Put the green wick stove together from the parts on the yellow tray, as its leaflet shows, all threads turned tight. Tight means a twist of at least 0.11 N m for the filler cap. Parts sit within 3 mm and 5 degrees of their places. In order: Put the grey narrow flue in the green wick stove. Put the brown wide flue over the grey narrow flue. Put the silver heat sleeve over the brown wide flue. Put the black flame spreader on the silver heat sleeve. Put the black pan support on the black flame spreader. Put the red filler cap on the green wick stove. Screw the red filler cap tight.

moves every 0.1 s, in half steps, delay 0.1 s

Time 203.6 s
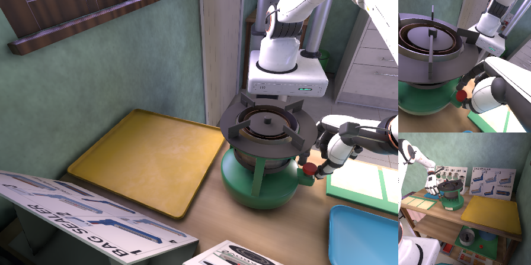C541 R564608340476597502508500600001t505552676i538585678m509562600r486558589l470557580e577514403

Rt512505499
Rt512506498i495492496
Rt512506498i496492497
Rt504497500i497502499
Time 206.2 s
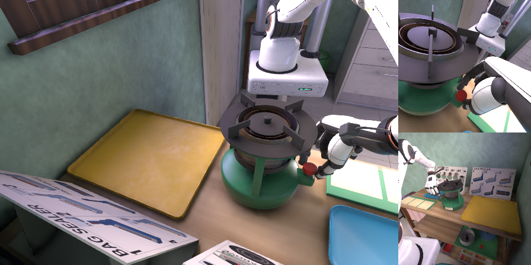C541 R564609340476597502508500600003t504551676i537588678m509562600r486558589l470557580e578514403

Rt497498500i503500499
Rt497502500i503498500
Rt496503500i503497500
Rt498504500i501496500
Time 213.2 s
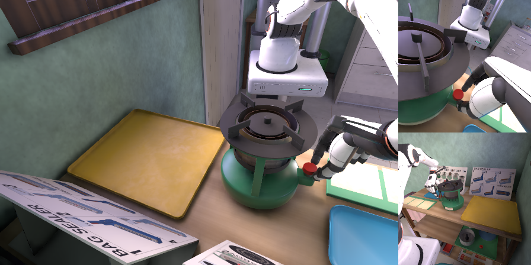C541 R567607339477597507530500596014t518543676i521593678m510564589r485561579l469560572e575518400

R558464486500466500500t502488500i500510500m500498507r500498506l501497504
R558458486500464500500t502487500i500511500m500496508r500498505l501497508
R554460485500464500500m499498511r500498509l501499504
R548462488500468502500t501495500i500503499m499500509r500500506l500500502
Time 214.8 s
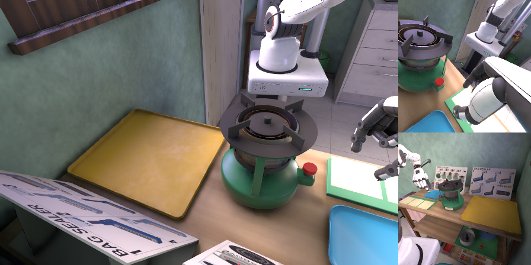C541 R587593332476597497489500599034t521528677i521605678m509561605r486557594l470556584e590518402

done
